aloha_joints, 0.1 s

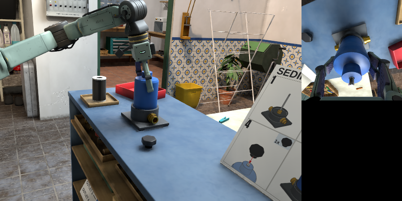R joints -18 106 72 96 -97 -97 -48, 693 -293 137, 21 -13 -97, 53 85 0, 83. Torso joints 580. Base. Camera 77 -919 371, 68 66 -32, 71 -70 7
[-0.317, 1.844, 1.254, 1.667, -1.693, -1.685, -0.844, 0.69, 0.580, 0.000, 0.000, 0.000]

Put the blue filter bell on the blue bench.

[-0.307, 1.865, 1.229, 1.637, -1.710, -1.712, -0.832, 0.60, 0.580, 0.000, 0.000, 0.000]
